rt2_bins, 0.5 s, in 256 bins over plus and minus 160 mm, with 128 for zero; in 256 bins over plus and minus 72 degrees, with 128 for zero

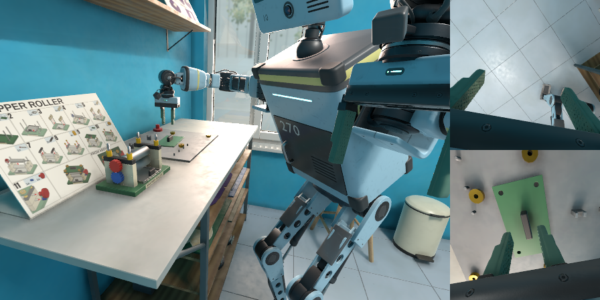R 399 -609 117, 1 0 -100, 86 -51 1, 36. L 350 395 267, 19 8 -98, 1 -100 -8, 110. Base. Camera 633 557 370, -40 -86 -32, -91 41 4

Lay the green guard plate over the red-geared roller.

0 127 128 100 128 128 128 172 128 128 128 128 128 128 0 128 128 128
